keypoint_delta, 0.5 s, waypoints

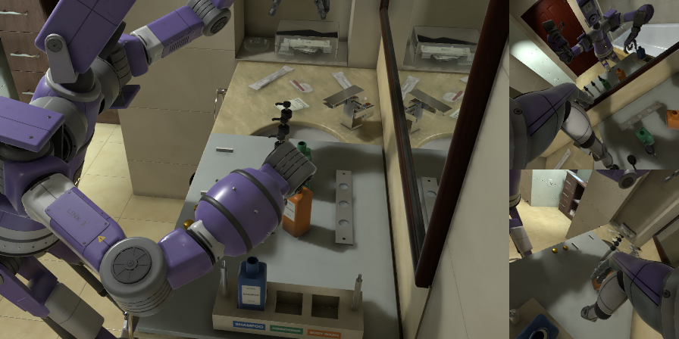R 28 705 779, -1 100 -1, -8 1 100, 56, tips 15 11 125, 24 82 126, 7 83 126, -10 41 66. L 99 435 1184, 0 100 0, -99 0 15, 96, tips 15 12 123, 21 -106 124, 4 -106 125, -13 -107 122. Base. Camera 921, 0 60 80, 100 0 0

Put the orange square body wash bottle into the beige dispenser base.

R535506584458500506546500497t500499500i500500500m500500500r500500500 L500500500
